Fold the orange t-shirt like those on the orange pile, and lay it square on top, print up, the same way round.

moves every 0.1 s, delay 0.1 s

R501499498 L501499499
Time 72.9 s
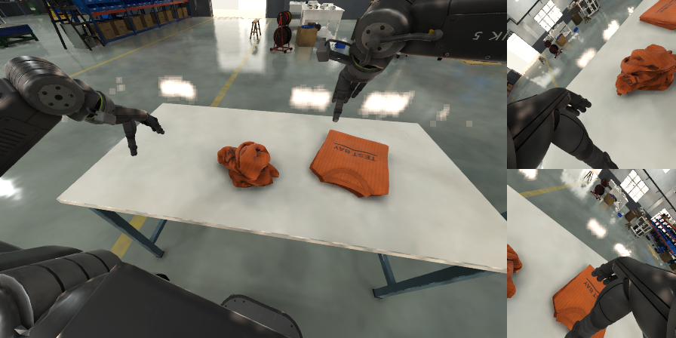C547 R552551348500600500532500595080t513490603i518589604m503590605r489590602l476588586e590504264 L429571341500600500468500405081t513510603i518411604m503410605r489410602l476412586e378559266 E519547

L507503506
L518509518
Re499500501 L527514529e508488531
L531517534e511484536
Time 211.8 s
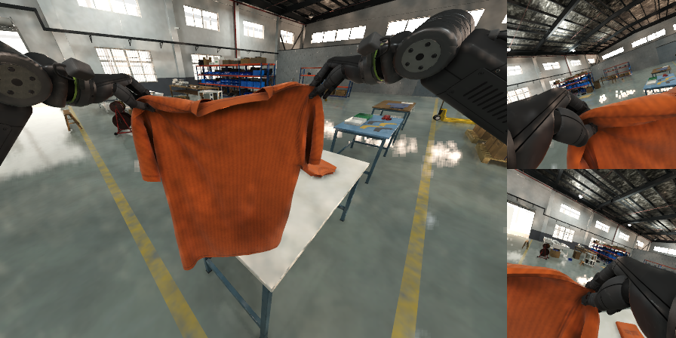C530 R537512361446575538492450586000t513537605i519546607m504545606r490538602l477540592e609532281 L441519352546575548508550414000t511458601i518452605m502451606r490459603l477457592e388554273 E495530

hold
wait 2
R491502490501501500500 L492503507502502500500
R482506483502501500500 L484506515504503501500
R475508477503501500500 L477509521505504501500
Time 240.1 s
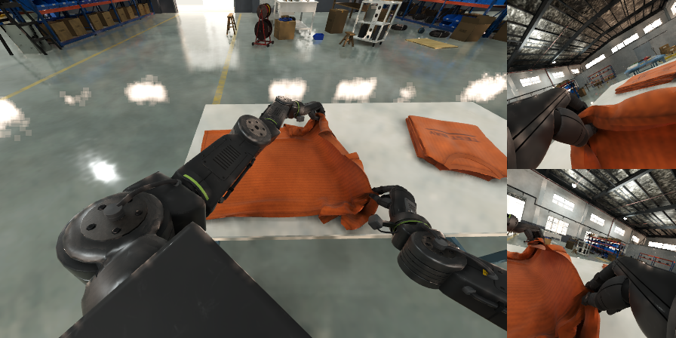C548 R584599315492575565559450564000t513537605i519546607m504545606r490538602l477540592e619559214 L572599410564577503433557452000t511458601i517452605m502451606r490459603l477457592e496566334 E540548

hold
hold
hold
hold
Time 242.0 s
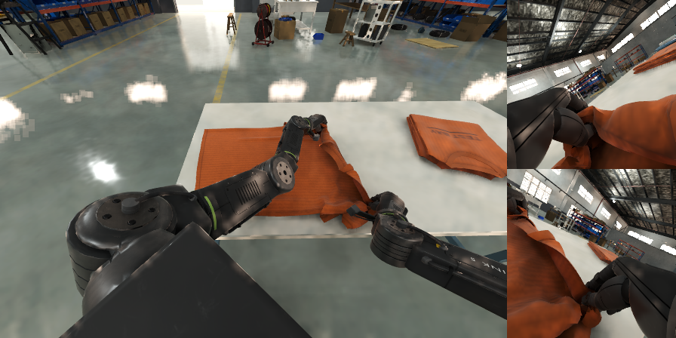C548 R590612315514588546569458559000t513537605i519547607m504545606r490538602l477540592e616560227 L578612410556578528449559438000t512458601i518452606m502451606r490459603l477457592e511584316 E540548

hold
hold
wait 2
B503498500
B512492500
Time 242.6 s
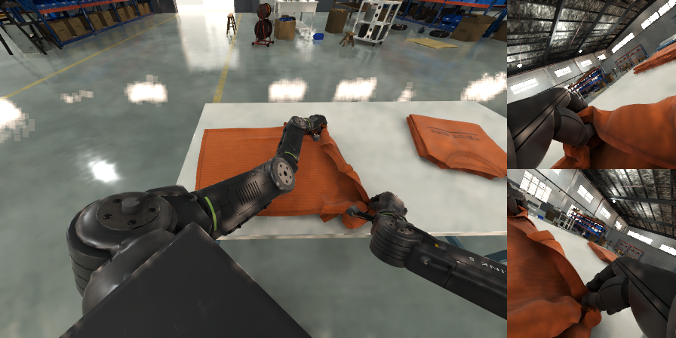C547 R590612315514588546569458559000t513537605i519547607m504545606r490538602l477540592e616560227 L578612410556578529449559438000t512458601i518452606m502451606r490459603l477457592e512584316 E540548

B520487500
B521487500
B513492500
hold
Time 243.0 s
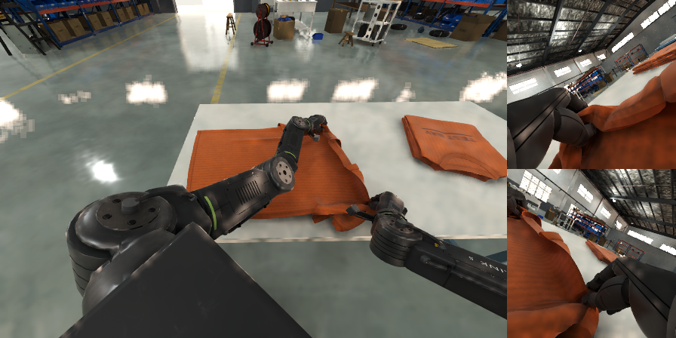C548 R590613315514588546569458559000t513537605i519547607m504545606r490538602l477540592e613560226 L577613410555578528448559438000t512458601i518452606m502451606r490459603l477457592e509584316 E540548

hold
hold
hold
hold
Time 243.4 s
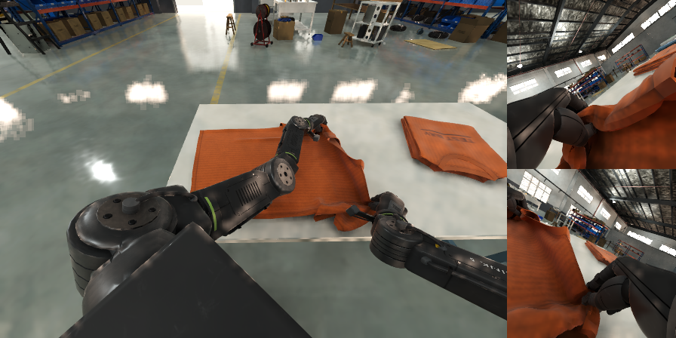C547 R590612315514587546569458559000t513537605i519547607m504545606r490538602l477540592e616560227 L578612410556578529449559438000t512458601i518452606m502451606r490459603l477457592e513585316 E540548

hold
hold
hold
hold
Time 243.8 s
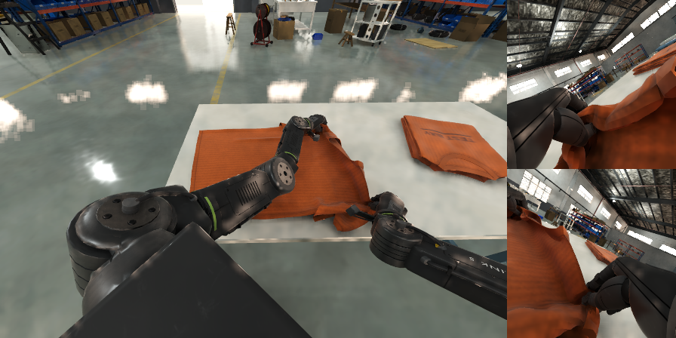C547 R590612315514588546569458559000t513537605i519547607m504545606r490538602l477540592e616560227 L577612410556578529449559438000t512458601i518452606m502451606r490459603l477457592e512584316 E540548

hold
hold
hold
Rt505535478i497476488m500488493r500502500l500501500 Lt505477485i498519490m502511494r500499500l500499500
Rt502517491i498489495m500498497r499510501l499506501 Lt503493496i499508496m502503497r499493500l498493501
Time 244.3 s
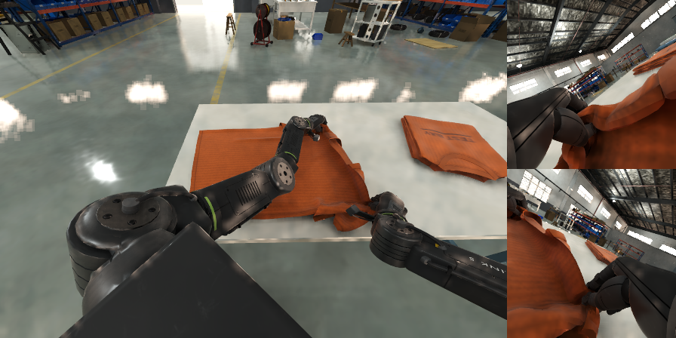C548 R590612315514588546569458559000t513537605i519547607m504545606r490538602l477540592e616560227 L577612410555578529449559438000t512458601i518452606m502451606r490459603l477457592e511584316 E540548

Rt500492499i499508499m499511499r499517501l499518501 Lt501514503i499494499m501492499r499486500l499485500
Rt499480500i499513499m498512499r499518501l499519500 Lt500524504i499488500m501489499r500482500l500484500
Rt499478500i499515499m499515500r501511499l501516499 Lt501527504i499487500m500488500r501489500
Rt500484500i500509499m499509500r501507499 Lt500517501i500491500m500493500r501493500l501493499
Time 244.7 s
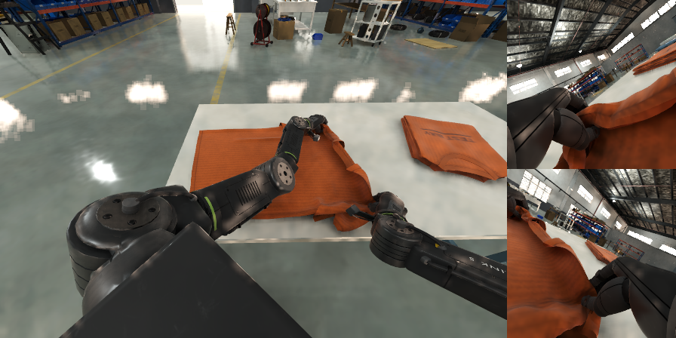C548 R590612315514588546569458559009t513531604i518553606m504553605r489553603l476555593e616560227 L577612410555578529449559438009t512468603i518447605m503445605r489446603l476444592e511584316 E540548

Rt500495500i500503499m499504500r501504499 Lt500505500i500497500m500498500
Ri500499500
Rt500501500m500499500 Li500501500
Rt500501500 Li500501500
hold
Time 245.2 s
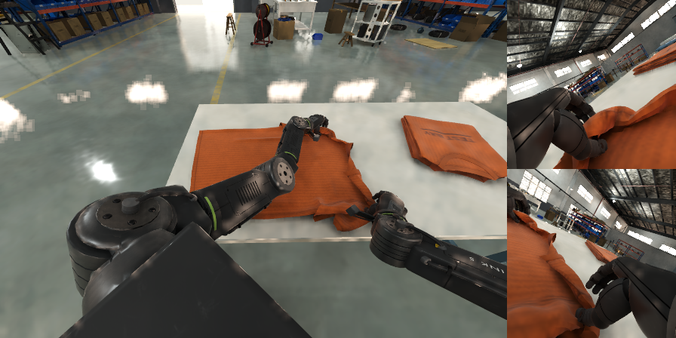C547 R590612315514588546569458559030t513518604i518561605m503561605r490561602l477563592e616560227 L577612410555578529449559438031t512483604i518439605m504439605r490439603l477437591e511584316 E540548

hold
hold
hold
R500499500
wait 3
B502497500
B510489500
B519478501
B524472501
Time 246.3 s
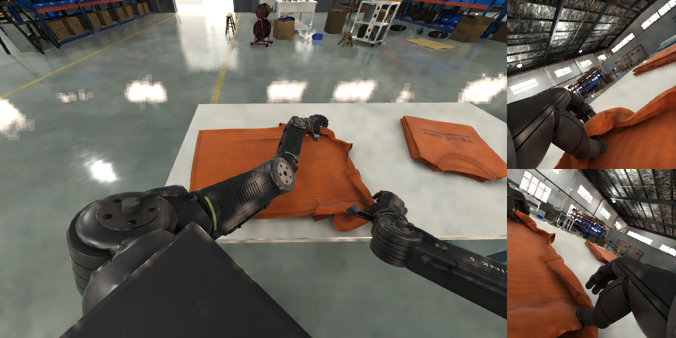C547 R591611315515587546569457559030t513518604i518561605m503561605r490561602l477563592e617560227 L578612410556578529449559438031t512483604i518439605m504439605r490439603l477437591e513584316 E540548

B521475500
B512486500
hold
hold
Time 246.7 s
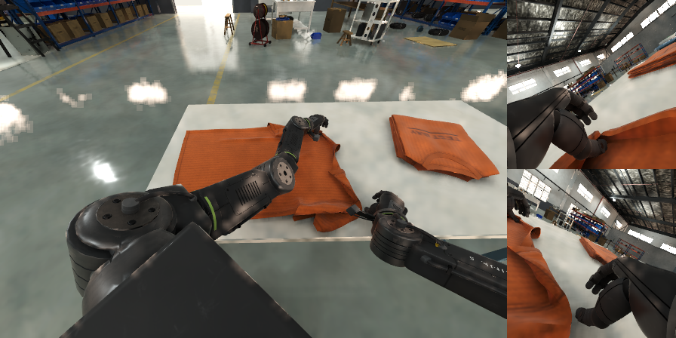C548 R589613315513588546569458559030t513518604i518561605m503561605r490561602l477563592e613560227 L576613410555579529448559438031t512483604i518439605m504439605r490439603l477437591e509584316 E540548

hold
hold
hold
hold
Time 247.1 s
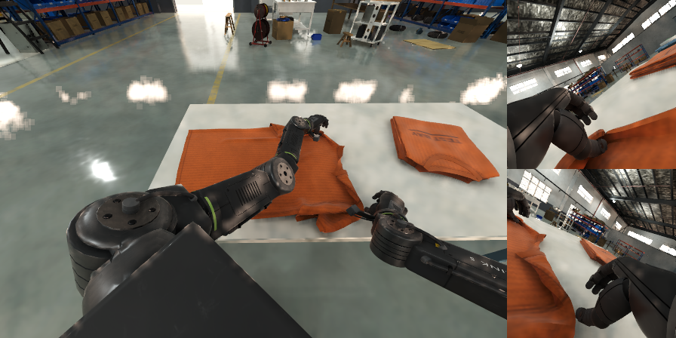C547 R590612315514588546569458559030t513518604i518561605m503561605r490561602l477563592e616560227 L578612410556578529449559438031t512483604i518439605m504439605r490439603l477437591e512584316 E540548

hold
hold
hold
hold
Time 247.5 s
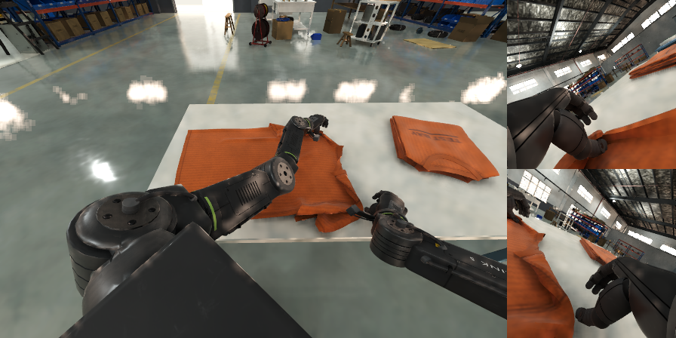C547 R590612315514588546569458559030t513518604i518561605m503561605r490561602l477563592e616560227 L578612410556578529449559438031t512483604i518439605m504439605r490439603l477437591e512584316 E540548

R500480499t500496500i500504500m500504500r500505500l500504500 L499480499t500504500i500495500m500496500r500495499l500495500e501499500
R497464501t500490500i500510500m500510500r500510500l500510500 L498463499t500509500i500490500m500490500r500490499l501493500e501500499
R488464513501496499500 L498460498t500509500m500491500
R479480527501492498500 L499472498e498499502
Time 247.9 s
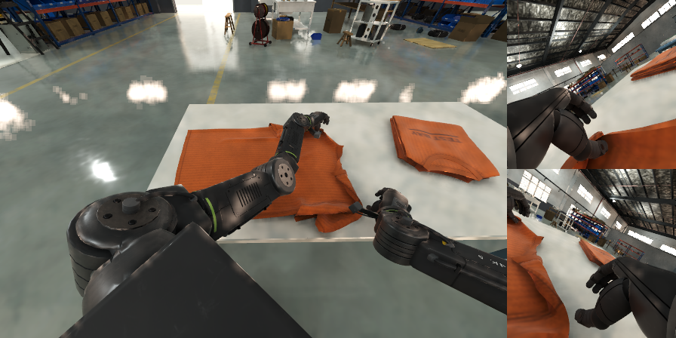C548 R590606315514587546569458559038t513514604i518565606m503565605r490565602l477567592e616557226 L577607410555578529449559438039t512486604i518435605m503435605r490434602l477433592e512584315 E540548

R472493538501489497500 L500483499l500498500e497499504
R470498542501488497500 L500488500e496499504
R469498542501488497500 L499488499l500498500e497499503
R469497541502488497500 L499488498l500498500e497499503
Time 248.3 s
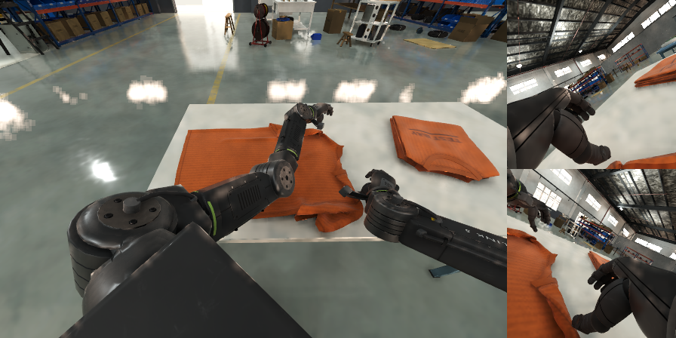C548 R582602327511587548561456566050t513508604i518570605m503571605r490570602l477573592e612555235 L577599410555578529449559438050t512492604i518430605m503429605r490429602l477429591e512584316 E540548

R469497541502488497500 L499488498e497499504
R469498541502488497500 L499488498e497498504
R470498541502488497500 L499488499e497497504
R471500539502489497500 L499488499e497497504
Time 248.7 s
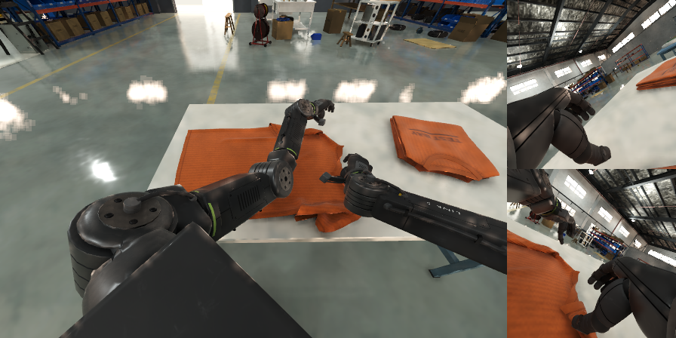C548 R571601342507586551549453573050t513508604i518570605m503571605r490570602l477573592e605555247 L577595410555578529449559438050t512492604i518430605m503429605r490429602l477427591e511585316 E540548

R480509527502492498500 Le497498504
R489520513 L499495498
R497528502
R501529499e495518502
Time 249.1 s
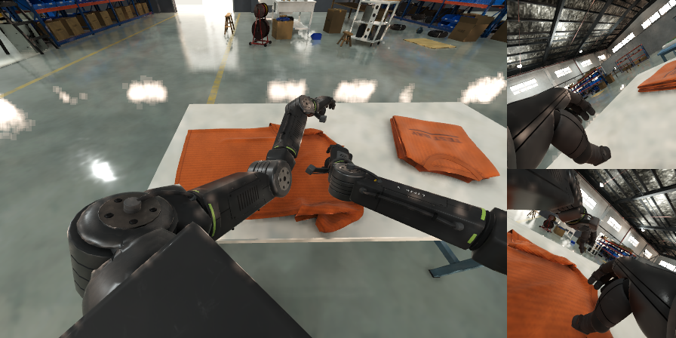C548 R563604352504585553540450577050t513508604i518570605m503571605r490570602l477573592e598558254 L577592410555578529449559438050t512492604i518430605m503429605r490429602l477427591e511585317 E540548

R505520498
R509510499
R512502498
R514500498
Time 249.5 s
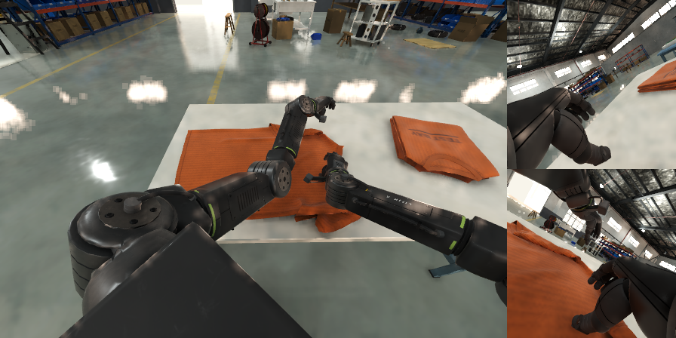C548 R564612352504585553540450577050t513508604i518570605m503571605r490570602l477573592e597562254 L577592409556578529449559438050t512492604i518430605m503429605r490429602l477427591e510585317 E540548

R518499498
R523499499
R526499499
R528499498
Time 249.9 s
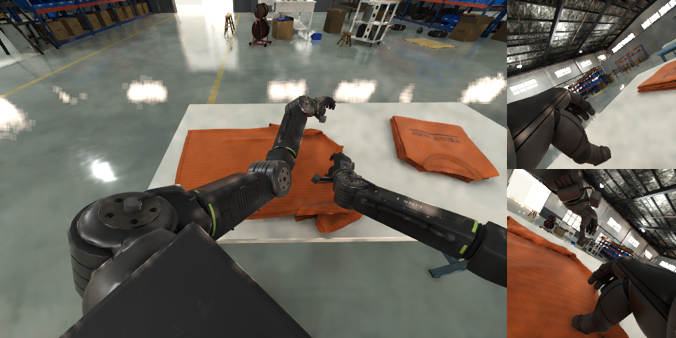C548 R570612352504585553540450577050t513508604i518570605m503571605r490570602l477573592e600562251 L577592409556578529449559438050t512492604i518430605m503429605r490429602l477427591e510585317 E540548

R527499498e508496492
R527499498
R527499498
R527499498
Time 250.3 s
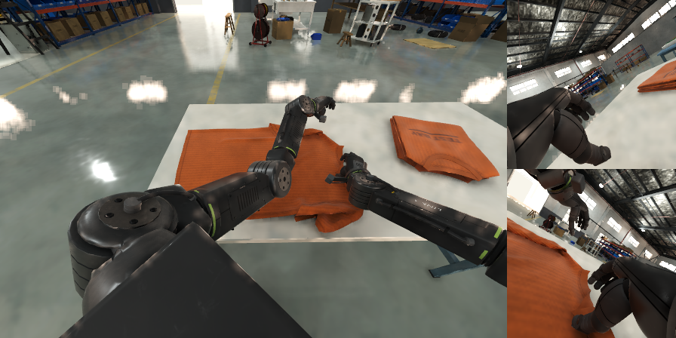C548 R580612352504585553540450577050t513508604i518570605m503571605r490570602l477573592e603561248 L577592409556578529449559438050t512492604i518430605m503429605r490429602l477427591e510585317 E540548

R527499498
R528499498
R527500498
R527500498
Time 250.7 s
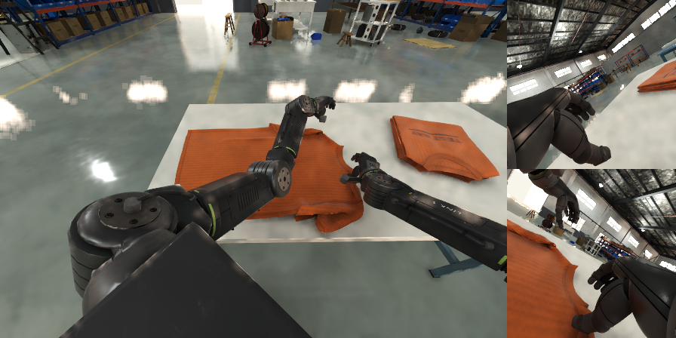C548 R590612352504585553540450577050t513508604i518570605m503571605r490570602l477573592e606561244 L577592409556578529449559438050t512492604i518430605m503429605r490429602l477427591e510585317 E540548

R527500498e503497497
R525497499e503495496
R518487499
R509475499
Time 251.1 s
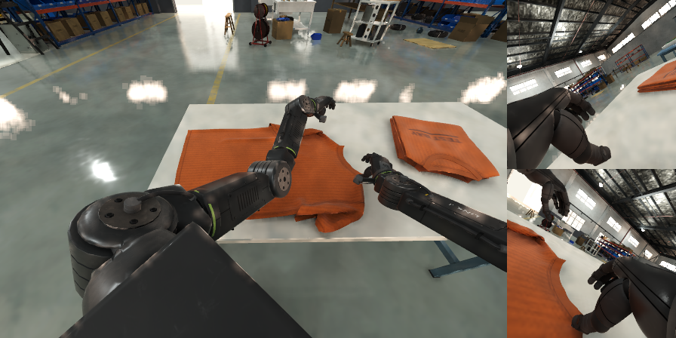C548 R600612352504585553540450577050t513508604i518570605m503571605r490570602l477573592e607560242 L577592409556578529449559438050t512492604i518430605m503429605r490429602l477427591e510585317 E540548

R502466499
R499466499
R499476499
R499488499
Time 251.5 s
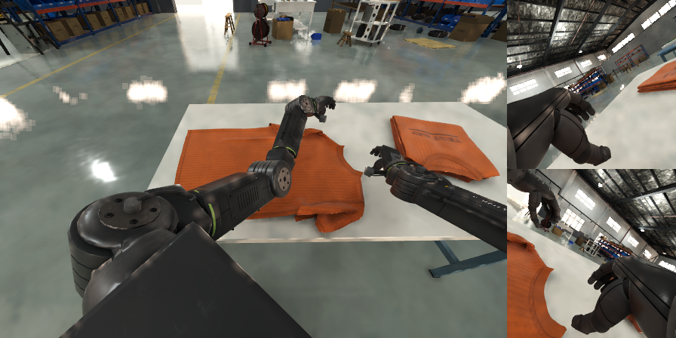C548 R602602352504585553540450577050t513508604i518570605m503571605r490570602l477573592e609553241 L577592409556578529449559438050t512492604i518430605m503429605r490429602l477427591e510585317 E540548

L500499499
hold
hold
hold
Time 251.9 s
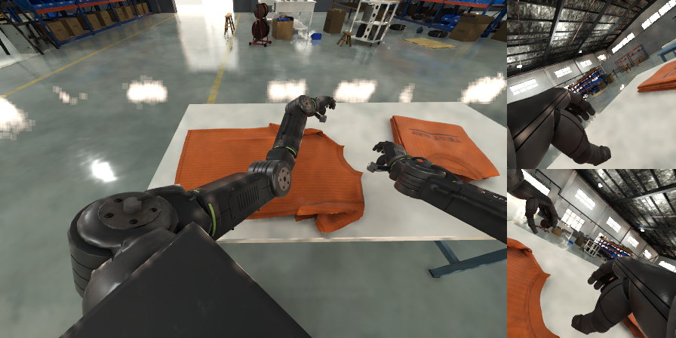C548 R602599352504585553540450577050t513508604i518570605m503571605r490570602l477573592e609551240 L577592410556578529449559438050t512492604i518430605m503429605r490429602l477427591e510585317 E540548

hold
R499498499e498496503 L499498499
R499493499e498491503 L499493499e499492502
R499487499e498486502 L499487499e499486502
R499479499e499481502 L499479498e500479502
R500473499e499476501 L499473498e500474502
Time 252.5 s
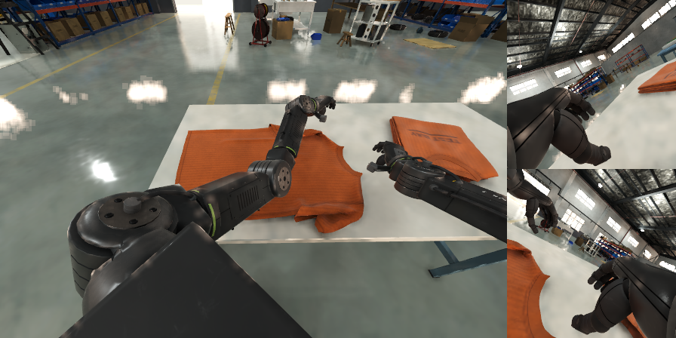C548 R602599352504585553540450577050t513508604i518570605m503571605r490570602l477573592e609550241 L577592410556578529449559438050t512492604i518430605m503429605r490429602l477427591e510585317 E540548

R500469499e499473501 L499469498e500471502
R500469499e499472501 L499469498e500471502
R499472499e499474502 L499471499e500471502
R499474499e499475502 L499473499e500472502
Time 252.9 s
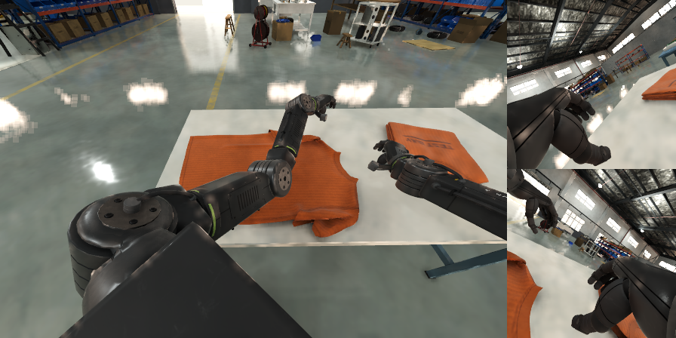C548 R602598352504585553540450577050t513508604i518570605m503571605r490570602l477573592e609550241 L577590409556578529449559438050t512492604i518430605m503429605r490429602l477427591e510584317 E540548

R499474499e499476502 L499474499e500473502
R499475499e499477501 L499475498e499474502
R499475499e499477501 L499475498e499473502
R500475499e499476502 L499474498e499472502
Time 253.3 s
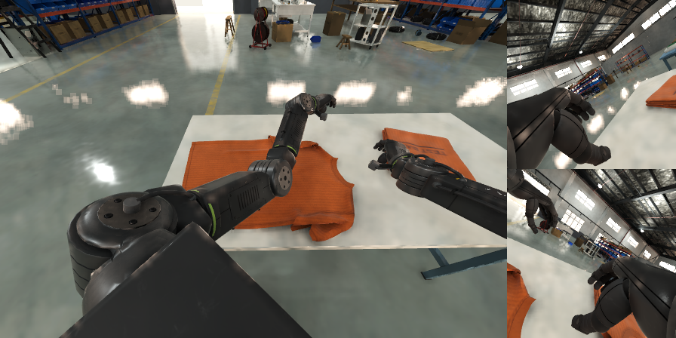C548 R602597352504585553540450577050t513508604i518570605m503571605r490570602l477573592e609549240 L577590409556578529449559438050t512492604i518430605m503429605r490429602l477427591e510584317 E540548

R500473499e499474502 L499473499e500471502
R499473499e499475502 L499473499e500472502
R499475498e499477501 L499475499e500473502
R499476498e499478501 L499476498e499474502
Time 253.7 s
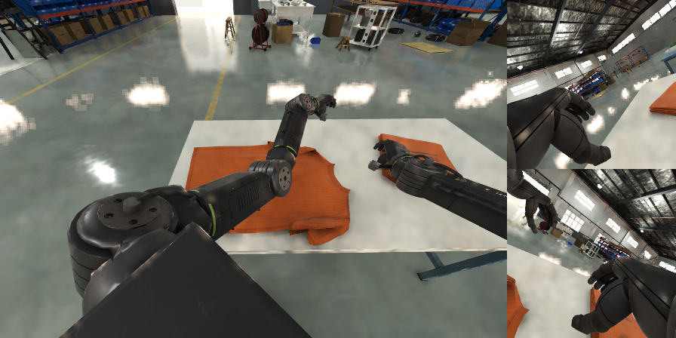C548 R602598352504585553540450577050t513508604i518570605m503571605r490570602l477573592e609549241 L577590410556578529449559438050t512492604i518430605m503429605r490429602l477427591e510584317 E540548

R500475499e499477502 L499475498e499473502
R499475499e499476502 L499474498e499472502
R499478499e498478503 L499477499e499472502
R499484499e498483503 L499483499e499477502
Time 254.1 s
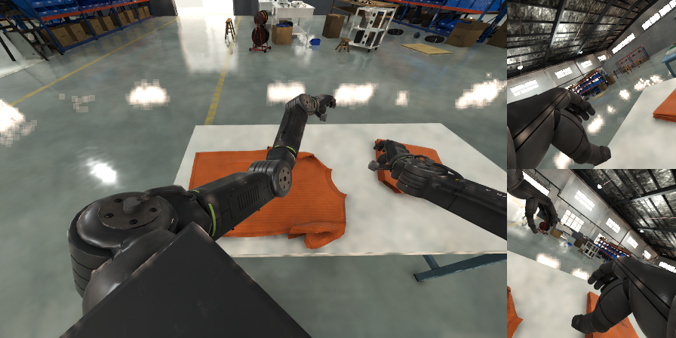C548 R602598352504585553540450577050t513508604i518570605m503571605r490570602l477573592e609550240 L577591409556578529449559438050t512492604i518430605m503429605r490429602l477427591e510584317 E540548

R500491499e499491501
Re499498502
hold
R499498499
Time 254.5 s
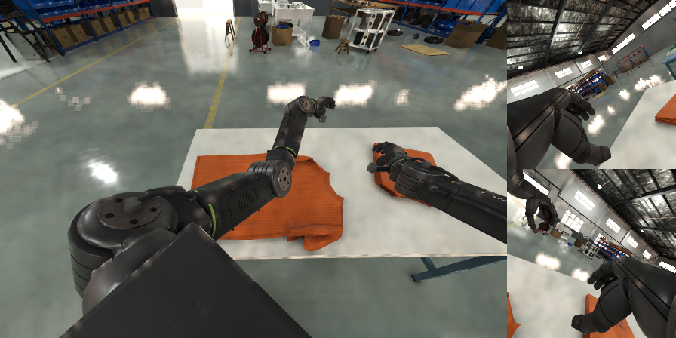C548 R602600352504585553540450577050t513508604i518570605m503571605r490570602l477573592e609551241 L577592410556578529449559438050t512492604i518430605m503429605r490429602l477427591e510585317 E540548

L499498498
hold
hold
B500499506
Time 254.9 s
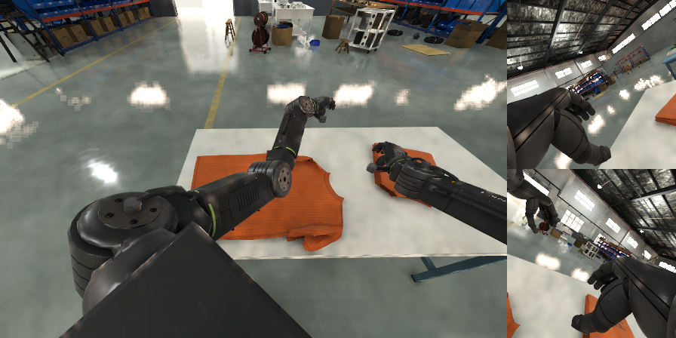C548 R602600352504585553540450577050t513508604i518570605m503571605r490570602l477573592e609551241 L577592409556578529449559438050t512492604i518430605m503429605r490429602l477427591e510585317 E540548

B500498516
B501497529
B501496541
B501494552
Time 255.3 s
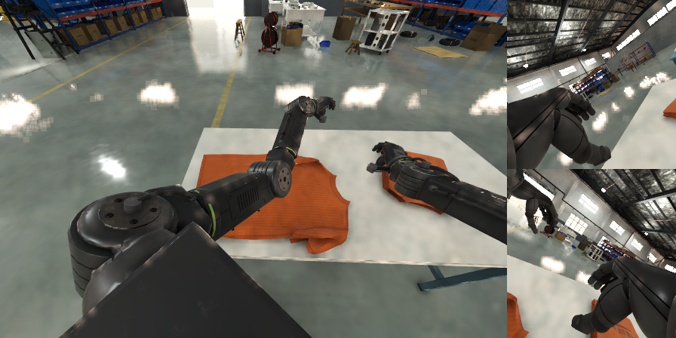C547 R602600352504585553540450577050t513508604i518570605m503571605r490570602l477573592e609551239 L577592410555578529449559438050t512492604i518430605m503429605r490429602l477427591e511585317 E540548

B501493560
B502492568
B502491574
B502491577
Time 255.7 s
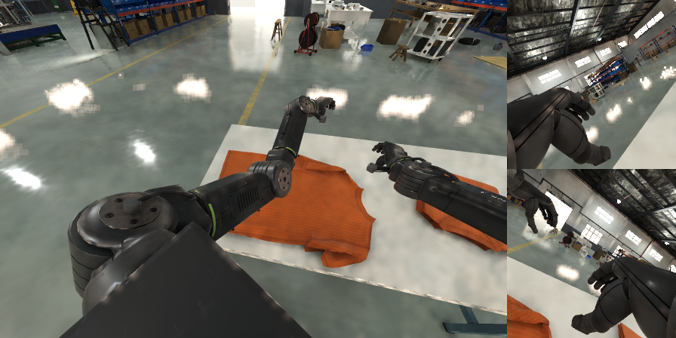C548 R602600352504585553540450577050t513508604i518570605m503571605r490570602l477573592e609551238 L577592409556578529449559438050t512492604i518430605m503429605r490429602l477427591e512585316 E540548

B502491578
B502491577
B502492574
B502493569
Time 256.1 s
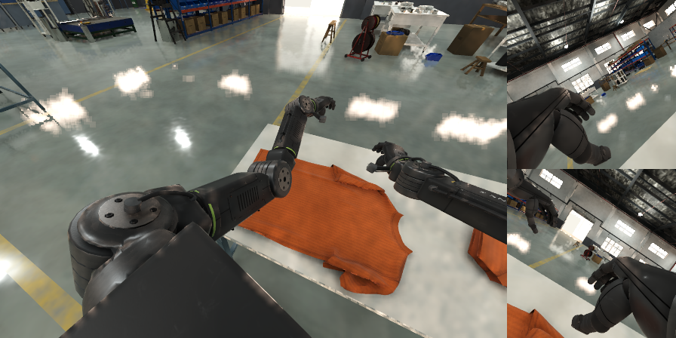C548 R602600352504585553540450577050t513508604i518570605m503571605r490570602l477573592e609551237 L577592409556578529449559438050t512492604i518430605m503429605r490429602l477427591e512585316 E540548

B502493562
B502494552
B501495542
B500496530
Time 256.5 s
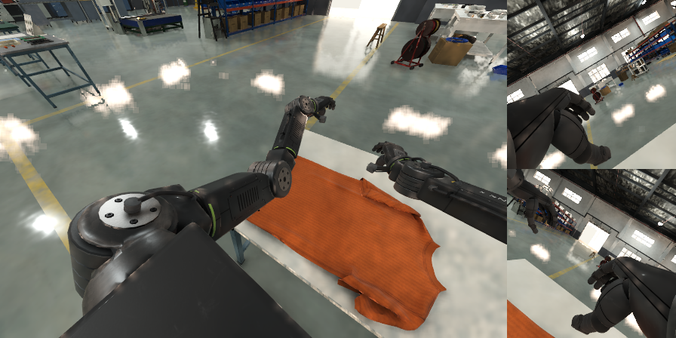C548 R602600352504585553540450577050t513508604i518570605m503571605r490570602l477573592e609551239 L577592409556578528449559438050t512492604i518430605m503429605r490429602l477427591e512585316 E540548

B500498518
hold
hold
hold
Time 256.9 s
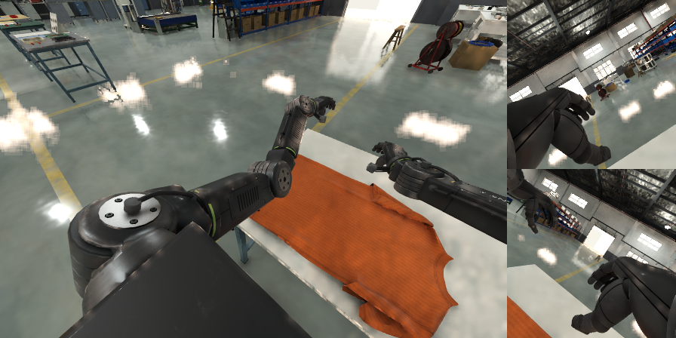C548 R602600352504585553540450577050t513508604i518570605m503571605r490570602l477573592e609551241 L577592409556578529449559438050t512492604i518430605m503429605r490429602l477427591e510585317 E540548

hold
hold
R508501483498501500500 L487502494499499502500e493511498
R517502468497503500500 L475505489499499504500e486524496
R524503456496504500500 L467506485498499506500e477532494
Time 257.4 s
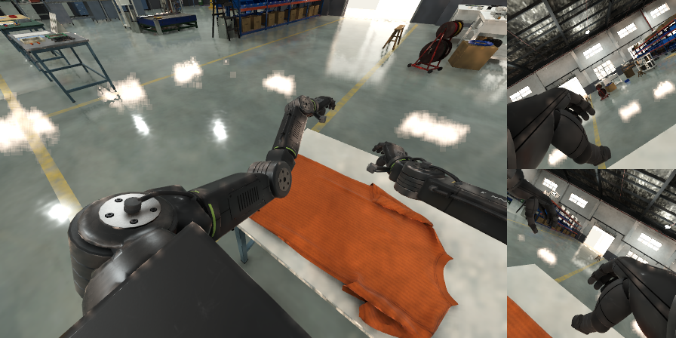C548 R602600350504585553540450577050t513508604i518570605m503571605r490570602l477573592e609551239 L576593409555579528449559438050t512492604i518430605m503429605r490429602l477427591e510586316 E540548

R526504453495504500500 L467506483498499506500e473531498
R526504453495504500500 L467507484498499506500e469528500
R526504454495504500500 L466508485498499506500e466525502
R525505454494505500500 L465508485498499506500e462522503
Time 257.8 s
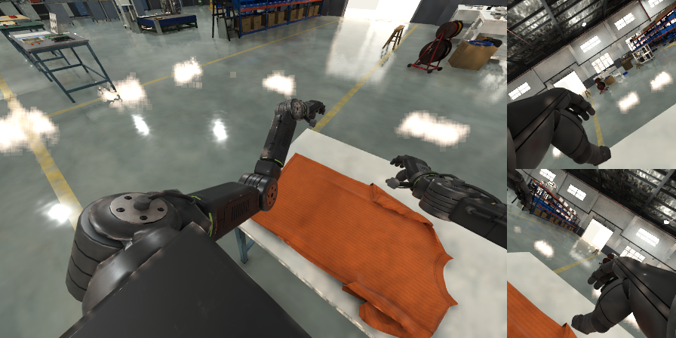C547 R611601335507587548544454577050t513508604i518571605m503571605r490570602l477573592e616548227 L565595404549583528446554435050t512492604i518430605m503429605r490429602l477427591e501597315 E540548

R526505454494505500500 L465508485497499506500e459519505
R526505454494505500500 L466508485497499506500e457516506
R526504454495504499500 L466508485497499506500e461514504
R525504454495504499500 L466508485498499506500e468513499
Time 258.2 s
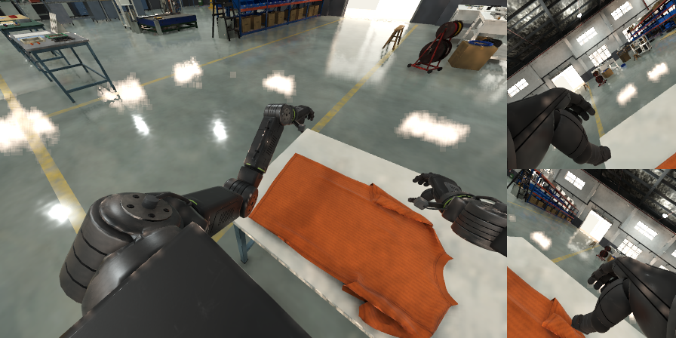C547 R621603319510590542548459577050t513508604i518571605m503571605r490570602l477573592e620546213 L553598399542587527443548433050t512492604i518430605m503429605r490429602l477427591e487605315 E540548

R526504454495504500500 L466508485498499506500
R526505454494504500500 L466508485498499506500
R526505454494504500500 L465508485497498506500
R525505454494505500500 L465508485497498506500
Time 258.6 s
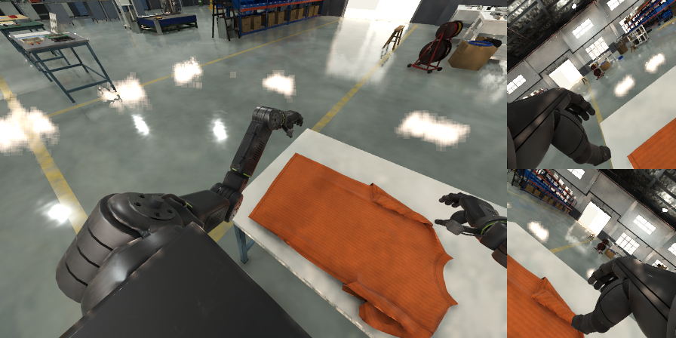C547 R631605303512592536552463577050t513508604i518571605m503571605r490570602l477573592e621544199 L541601394535590525441542431050t512492604i518430605m503429605r490429602l477427591e477610314 E540548

R525504455495505500500e497508462 L465508486497498507500
R525504455495505500500e495511461 L465508486498499507500e468505498
R526504454495504500500e493508463 L465508486498499507500e457501502
R525504454495504499500e491508465 L465508486498499506500e449498505
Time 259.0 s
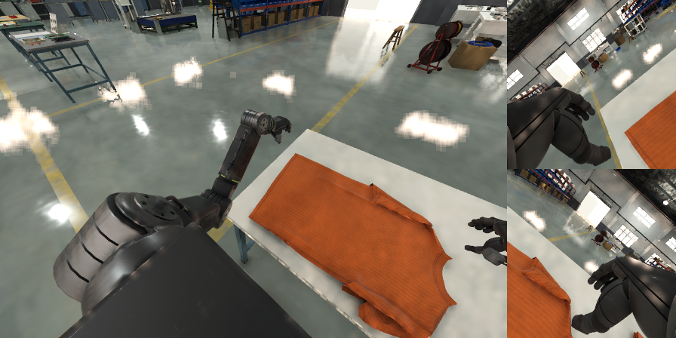C547 R640607287514594530556468576050t513508604i518571605m503571605r490570602l477573592e620547185 L529605389528593523440536428050t512492604i518430605m503429605r490429602l477427591e468614311 E540548

R525503455495504499500e490508467 L465507486497498506500e446491505
R525504455495504499500 L465508486497498506500e445487504
R524504457495504500500 L468508486497499506500e448484503
R516503470 L478505490e464487502
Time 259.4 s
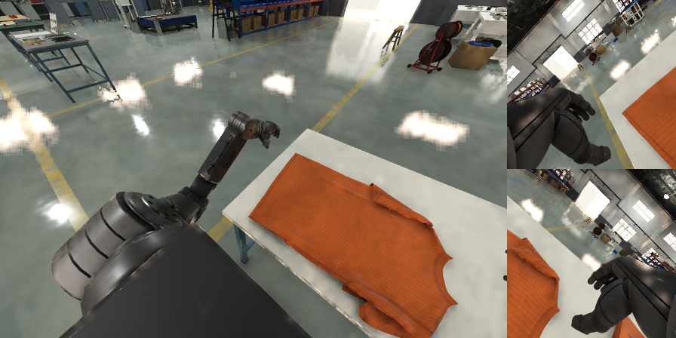C547 R650608271516596523559472575050t513508604i518571605m503571605r490570602l477573592e617549172 L517608384520596522439529426050t512492604i518430605m503429605r490429602l477427591e449612312 E540548

R508501485498502500500 L489502495499500502500
hold
L499500500
hold
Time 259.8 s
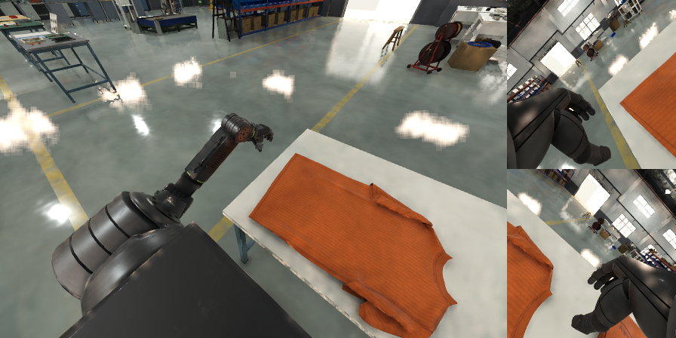C547 R654609264516597520561474575050t513508604i518571605m503571605r490570602l477573592e615550168 L512609382516597520438526426050t512492604i518430605m503429605r490429602l477427591e440609313 E540548

hold
hold
R498499499 L498499499
R498499500
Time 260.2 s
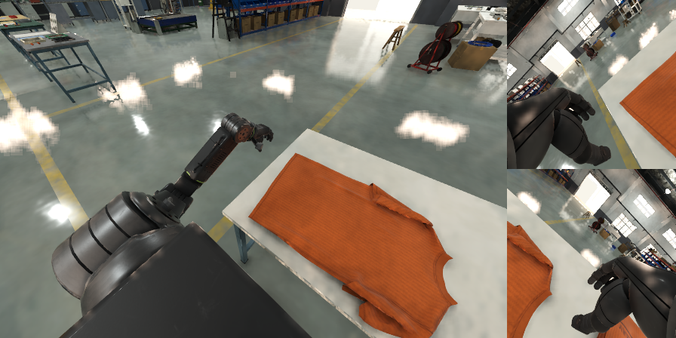C547 R654609264516597520562474574050t513508604i518571605m503571605r490570602l477573592e615550168 L512609381516597520438526426050t512492604i518430605m503429605r490429602l477427591e440609312 E540548

hold
hold
hold
E498501
R499499499 E482501
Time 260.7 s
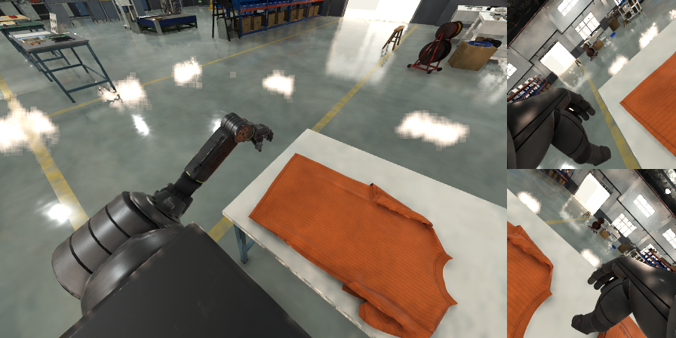C547 R654609264516597520562474574050t513508604i518571605m503571605r490570602l477573592e615550168 L511609381516597520438526426050t512492604i518430605m503429605r490429602l477427591e440608312 E540548

E453503
E419504
E393505
E382506
